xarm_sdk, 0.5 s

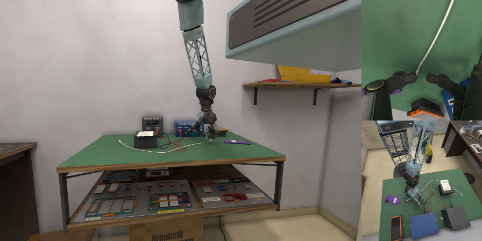R 749 -92 854, 22 -18 -96, 84 54 9, 19, tips 0 -23 158, 30 123 159, 0 20 160, -30 125 157. Camera -81 423 1076, 92 -38 -12, -38 -92 1
arm.set_servo_cartesian([749.5, -92.0, 853.8, 174.5, 15.9, 121.1])
arm.set_gripper_position(109)
arm.move_thumb(0.0, -22.6, 157.5)
arm.move_index(30.3, 122.7, 158.8)
arm.move_middle(0.0, 20.2, 160.2)
arm.move_ring(-30.3, 124.5, 156.8)

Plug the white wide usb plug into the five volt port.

arm.set_servo_cartesian([747.2, -100.0, 842.1, 174.6, 15.8, 105.8])
arm.set_gripper_position(110)
arm.move_thumb(0.0, -22.7, 157.6)
arm.move_index(30.3, 125.7, 155.7)
arm.move_middle(0.0, 20.5, 160.3)
arm.move_ring(-30.3, 125.0, 156.4)
